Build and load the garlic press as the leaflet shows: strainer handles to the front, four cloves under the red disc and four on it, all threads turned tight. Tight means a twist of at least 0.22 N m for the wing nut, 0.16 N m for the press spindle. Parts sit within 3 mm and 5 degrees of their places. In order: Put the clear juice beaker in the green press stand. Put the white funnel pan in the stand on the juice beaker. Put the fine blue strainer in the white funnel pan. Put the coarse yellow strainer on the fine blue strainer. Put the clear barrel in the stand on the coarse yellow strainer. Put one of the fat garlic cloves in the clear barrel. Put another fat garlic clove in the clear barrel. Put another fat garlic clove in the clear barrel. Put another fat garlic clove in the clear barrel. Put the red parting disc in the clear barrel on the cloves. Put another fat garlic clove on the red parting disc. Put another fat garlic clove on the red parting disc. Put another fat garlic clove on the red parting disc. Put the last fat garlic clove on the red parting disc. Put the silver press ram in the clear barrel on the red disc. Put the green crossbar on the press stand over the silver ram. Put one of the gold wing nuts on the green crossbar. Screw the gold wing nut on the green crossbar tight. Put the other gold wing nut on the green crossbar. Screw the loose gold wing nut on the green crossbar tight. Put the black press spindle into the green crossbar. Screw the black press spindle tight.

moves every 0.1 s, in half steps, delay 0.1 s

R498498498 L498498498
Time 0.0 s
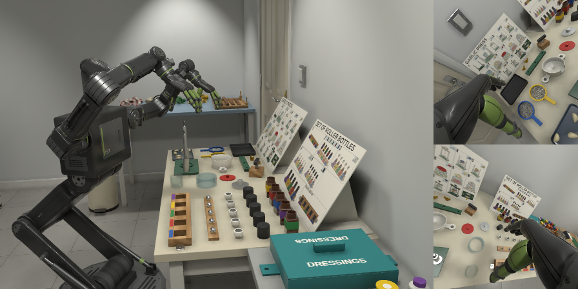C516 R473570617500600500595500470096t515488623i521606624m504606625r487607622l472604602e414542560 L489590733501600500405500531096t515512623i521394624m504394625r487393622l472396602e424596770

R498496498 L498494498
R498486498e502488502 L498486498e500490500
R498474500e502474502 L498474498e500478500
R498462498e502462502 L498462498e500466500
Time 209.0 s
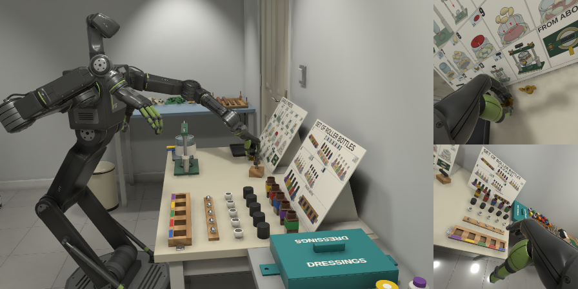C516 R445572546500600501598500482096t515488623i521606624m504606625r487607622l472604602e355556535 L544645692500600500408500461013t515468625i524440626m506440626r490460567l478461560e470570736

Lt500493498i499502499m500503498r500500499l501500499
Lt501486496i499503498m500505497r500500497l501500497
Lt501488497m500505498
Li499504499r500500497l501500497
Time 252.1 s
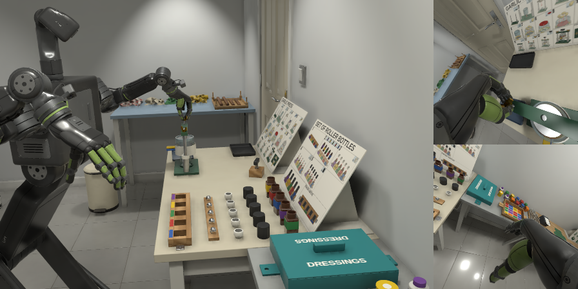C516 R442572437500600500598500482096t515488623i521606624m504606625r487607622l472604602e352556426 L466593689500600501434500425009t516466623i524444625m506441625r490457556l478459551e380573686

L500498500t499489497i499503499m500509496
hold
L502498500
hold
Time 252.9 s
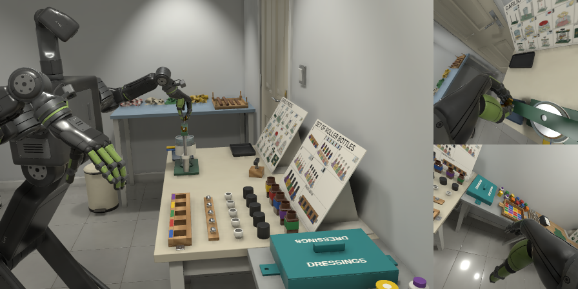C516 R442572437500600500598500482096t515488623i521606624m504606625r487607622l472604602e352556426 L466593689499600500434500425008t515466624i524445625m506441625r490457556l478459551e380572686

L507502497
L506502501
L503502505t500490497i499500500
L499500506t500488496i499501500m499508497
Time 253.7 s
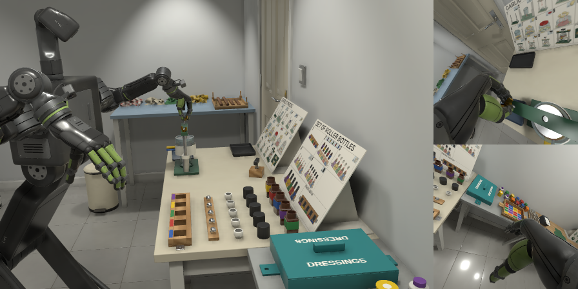C516 R442572437500600500598500482096t515488623i521606624m504606625r487607622l472604602e352556426 L466593690500600500434500425008t516466624i523444625m506441625r490457556l478459551e380572686

L495502495t499489497i499503499m500509496
L497500493t499488496i499504499m499510496
L499502494
L501502492500500500500
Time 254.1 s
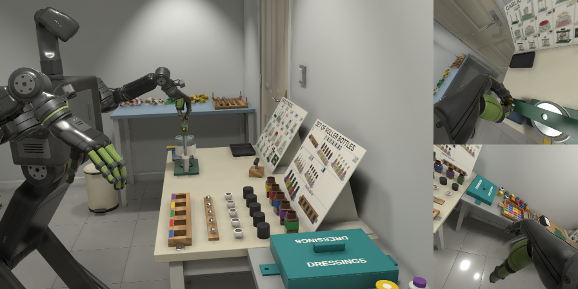C516 R442572437500600500598500482096t515488623i521606624m504606625r487607622l472604602e352556426 L465593689500600500434500425008t516466624i523444625m506441625r490457556l478459551e379573686

L503500492
L507500495
L506502499
L506500501
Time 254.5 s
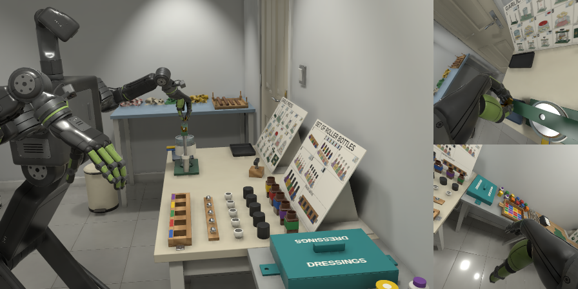C516 R442572437500600500598500482096t515488623i521606624m504606625r487607622l472604602e352556426 L466593688500600501434500425008t516465624i523445626m506441625r490457556l478459551e379572686

L506498503
L502498502
L497500504
hold
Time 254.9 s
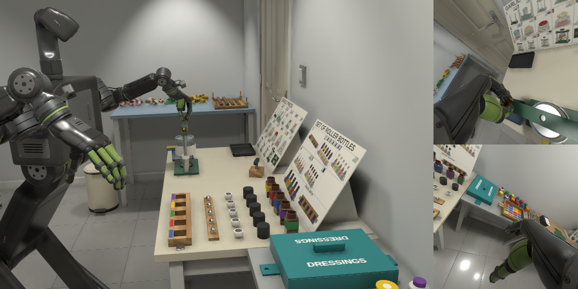C516 R442572437500600500598500482096t515488623i521606624m504606625r487607622l472604602e352556426 L466593689500600500434500425008t516466624i523445625m506442625r490457556l478459551e380572686

Lt498491498i500500499m500507497
Lt497491497
Lm500506497
L500500500
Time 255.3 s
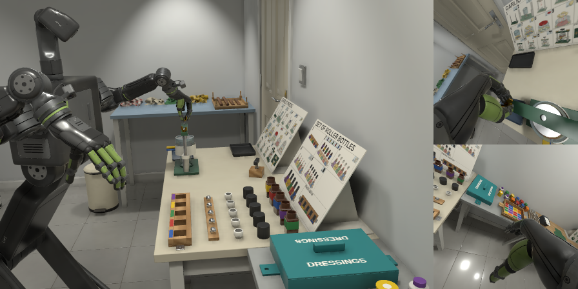C516 R442572437500600500598500482096t515488623i521606624m504606625r487607622l472604602e352556426 L466593689500600500434500425009t515467624i523445625m506442625r490457556l478459551e379572686

L500504500
L500508498
L500510498
L500510500
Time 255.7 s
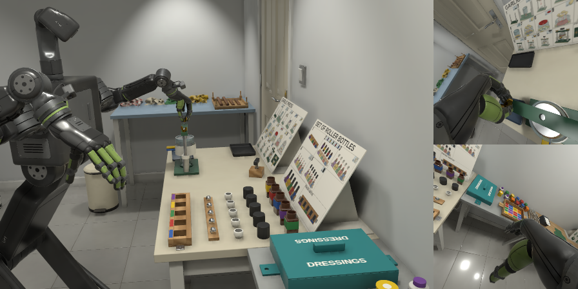C516 R442572437500600500598500482096t515488623i521606624m504606625r487607622l472604602e352556426 L466594689500600500434500425009t514466624i523445625m506441625r490457556l478459551e379572686

L500510500
L500510502
L500508502t499489497m500507497
L500498502t500486496i500502500m500508497
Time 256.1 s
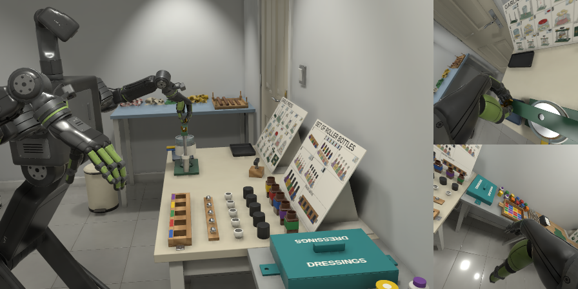C516 R442572437500600500598500482096t515488623i521606624m504606625r487607622l472604602e352556426 L466596689500600501434501425009t515467624i523445625m506442624r490457556l478459551e378572686

hold
hold
Li499502499
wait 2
Lt499491498i500501500m500506498
Lt500498499m500501499
Lt500501500i500499500m500498500
Lt500503500i500496500m500496500
Lt500504500i500495500m500495500
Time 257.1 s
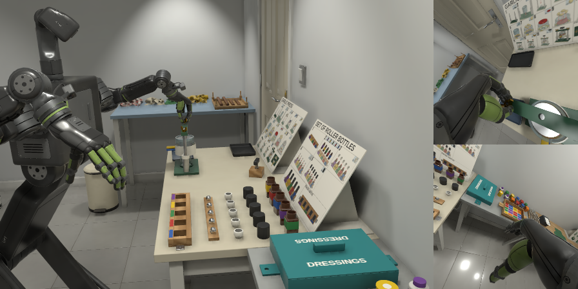C516 R442572437500600500598500482096t515488623i521606624m504606625r487607622l472604602e352556426 L466595689500600501434500425011t516468624i524445625m506440624r490457556l478459551e378572686

Lm500497500
Lm500499500
Lt499500500i500496500r500502504l500500503
L500490498i500496500m500499501r500501503l500501503
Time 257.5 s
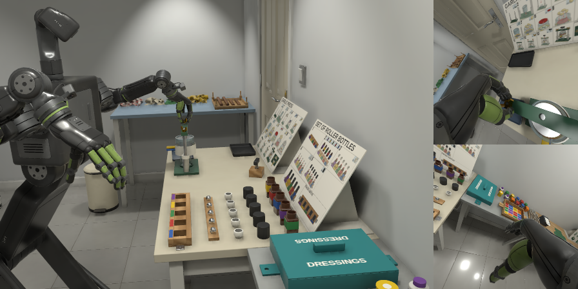C516 R442572437500600500598500482096t515488623i521606624m504606625r487607622l472604602e352556426 L466596689500600500434500425019t515471624i524440625m506436624r490457556l478459551e378572686

L500466498r500502507l501502506
L487450494r500501504
L448462480i500499500r500500504l500500503
L419482471498500500500r500500502l500500502
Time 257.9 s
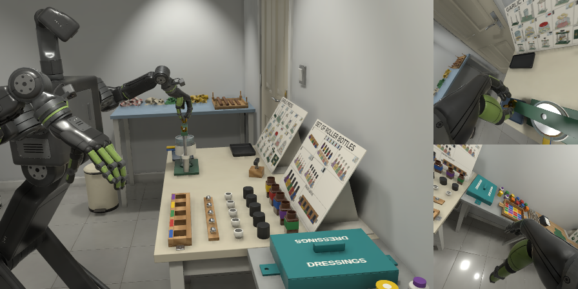C516 R442572437500600500598500482096t515488623i521606624m504606625r487607622l472604602e352556426 L465590689500600501434500425021t515471624i524436625m506435625r490459562l479461557e379571686

L423494474r500500502l500500502
L446498482e454508483
L475500490r500501502
hold
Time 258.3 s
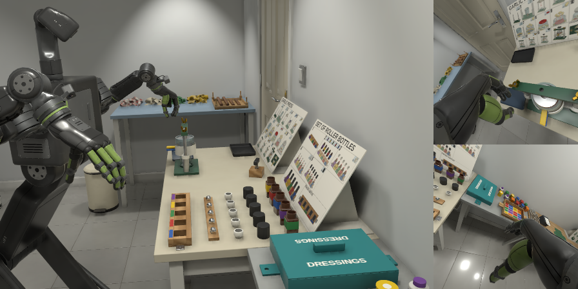C516 R441572437500600500598500482096t515488623i521606624m504606625r487607622l472604602e352556426 L450588683501600500434501424021t515471624i524435625m506435625r490459565l478461559e368576682

hold
hold
hold
hold
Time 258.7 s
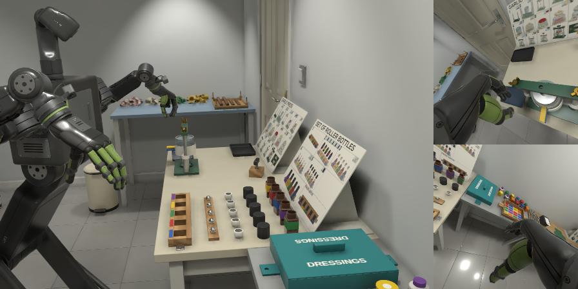C516 R442572437500600500598500482096t515488623i521606624m504606625r487607622l472604602e352556426 L449588683500600500434500425021t515471624i524435625m506435625r490460566l478461559e367575682

Lt508497500i501493501m500498501
Lt532483495i502468500m500488503r500503508l500500502
Lt548465482i503443489m500454503r497485541l499498522
Lt543449466i502436475m499428487r494437552l490471543
Lt515444457i500455474m498433477r493403527l482428531
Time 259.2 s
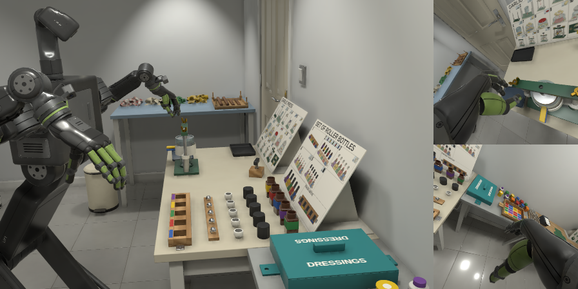C516 R442572437500600500598500482096t515488623i521606624m504606625r487607622l472604602e352556426 L449588683500600500434500425035t556449615i527391622m507405631r489458594l478462573e367575682

Lt493457465r495411490l483424506
Lt493479481i500493493l487451487
Lt495494495i501500500m499500500l497484489
Lt496504508i501510509m500536518r501511509l499501500
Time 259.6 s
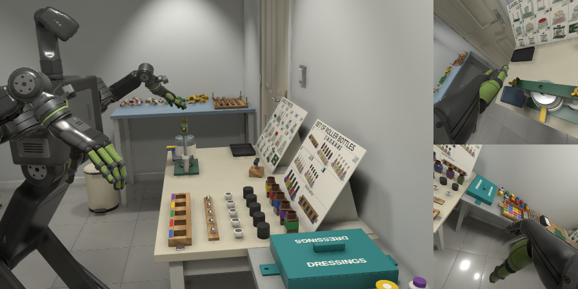C516 R442572437500600500598500482096t515488623i521606624m504606625r487607622l472604602e352556426 L449588683500600500434500425029t562399575i527359599m505352607r483358600l460384592e367575682

Lt489512515i502517515m500588507r503560522l504527513
Lt481518517i502527518m501601464r507599493l514568502
Lt478516511i501521513m501567439r506586450l517574468
Lt483511505m501521451r505545443l511549453
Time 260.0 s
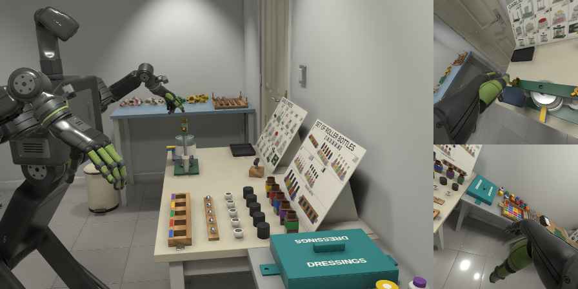C516 R442572437500600500598500482096t515488623i521606624m504606625r487607622l472604602e352556426 L449588683500600500434500425000t546413592i529381617m505454598r487441611l471433602e367575682

Lt492503499i500505502r501508467l506513465
Lt497503501m500499495l503499486
Lt500503501r500499494l501499495
L516510500t500503501
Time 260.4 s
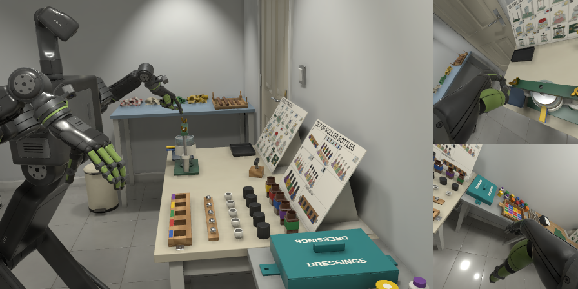C516 R442572437500600500598500482096t515488623i521606624m504606625r487607622l472604602e352556426 L449588683500600500434500425000t533420594i529390621m506460565r490464563l478463557e367575682

L538524500r500500498
L539534498t499500500r500500499
L523534495t499500500
L510526489r500499499
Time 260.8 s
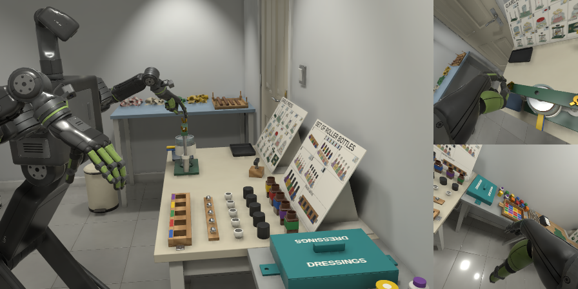C516 R442572437500600500598500482096t515488623i521606624m504606625r487607622l472604602e352556426 L455593683500600500434500425000t533422594i529390621m505460564r490463559l478463555e370573683

L507514483
L505506479
L503500478
L497498479
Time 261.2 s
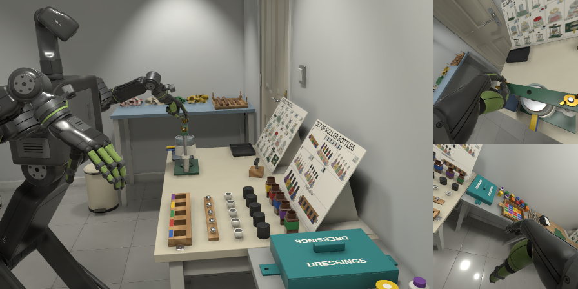C516 R442572437500600500598500482096t515488623i521606624m504606625r487607622l472604602e352556426 L456596679500600500434500425000t533422594i529390621m505460564r490462559l478463555e370573684

L491500480i500501501e500508498
L484500483
L479498489
L479498495i500506502
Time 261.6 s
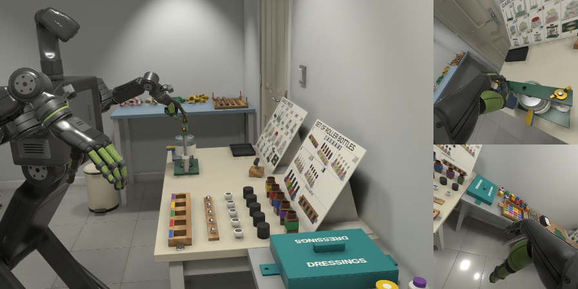C516 R442572437500600500598500482096t515488623i521606624m504606625r487607622l472604602e352556426 L454596676500600500435500424000t533422594i530386620m505460564r490462559l478463555e370574683

L477500503
L478500511i498506502
L481500515
L487500520i497503502
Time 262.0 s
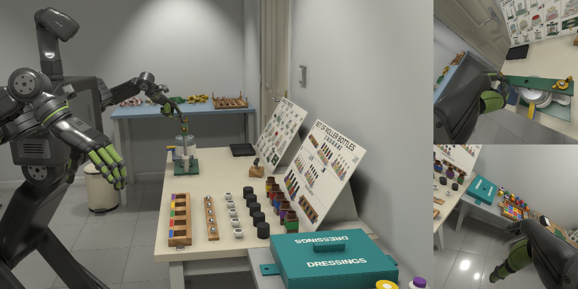C516 R442572437500600500598500482096t515488623i521606624m504606625r487607622l472604602e352556426 L450596677500600500434500425000t533422594i531391621m505460564r490462559l478463555e365575681

L492500523i497502501
L500500524i497500500e497508495
L506500525i497499500
L513500522
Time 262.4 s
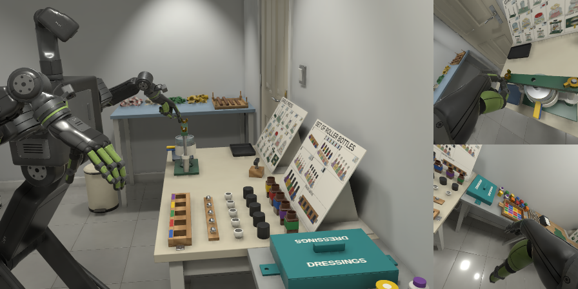C516 R441572437500600500598500482096t515488623i521606624m504606625r487607622l472604602e352556426 L448596681500600500434500425000t533422594i528396623m505460564r490462559l478463555e362576680

L518500517i498497499
L523500510i499494498
L526500504i500493497
L525500498i501492497
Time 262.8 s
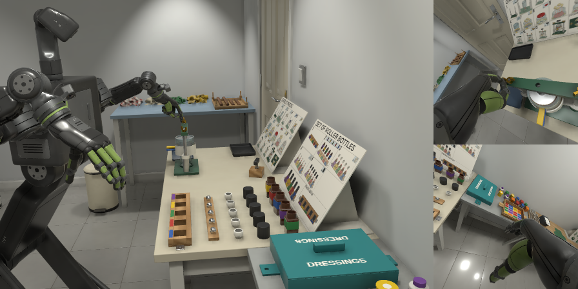C516 R441572437500600500598500482096t515488623i521606624m504606625r487607622l472604602e352556426 L452596684500600500434500425000t533422594i526396624m505460564r490462559l478463555e364576681

L524500491i502494498
L521500483i502494498
L517500478i503495498
L512500476
